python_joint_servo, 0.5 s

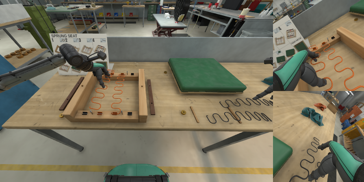R joints 53 77 -41 70 46 -84 81, 457 -693 82, 0 4 -100, -1 -100 -4, 95, tips 15 -9 124, 24 99 126, 6 103 125, -10 40 66, -21 39 59. L joints 81 58 -72 107 64 -67 53, 558 181 117, -9 -18 -98, -100 2 8, 76, tips 14 -3 125, 24 -100 126, 6 -89 125, -10 -43 56, -22 -42 51. Torso joints 216. Base. Head 0 38. Camera 154 0 465, 68 0 -73, 0 -100 0
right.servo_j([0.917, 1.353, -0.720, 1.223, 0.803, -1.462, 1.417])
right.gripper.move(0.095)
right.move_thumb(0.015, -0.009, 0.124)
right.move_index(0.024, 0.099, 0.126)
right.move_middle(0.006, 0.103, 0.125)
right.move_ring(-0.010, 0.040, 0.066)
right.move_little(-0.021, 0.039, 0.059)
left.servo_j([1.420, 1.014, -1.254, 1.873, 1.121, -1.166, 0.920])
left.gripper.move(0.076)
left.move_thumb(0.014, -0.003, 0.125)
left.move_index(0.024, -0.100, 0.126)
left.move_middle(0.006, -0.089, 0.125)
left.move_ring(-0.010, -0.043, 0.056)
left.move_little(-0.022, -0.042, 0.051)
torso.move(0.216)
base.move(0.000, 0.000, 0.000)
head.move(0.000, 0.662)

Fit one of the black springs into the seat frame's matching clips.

right.servo_j([0.938, 1.314, -0.722, 1.177, 0.775, -1.451, 1.391])
right.move_index(0.024, 0.103, 0.125)
right.move_ring(-0.010, 0.040, 0.065)
right.move_little(-0.022, 0.039, 0.059)
left.servo_j([1.398, 1.025, -1.252, 1.875, 1.113, -1.129, 0.933])
left.gripper.move(0.062)
left.move_thumb(0.016, -0.022, 0.125)
left.move_index(0.022, -0.089, 0.128)
left.move_middle(0.007, -0.084, 0.125)
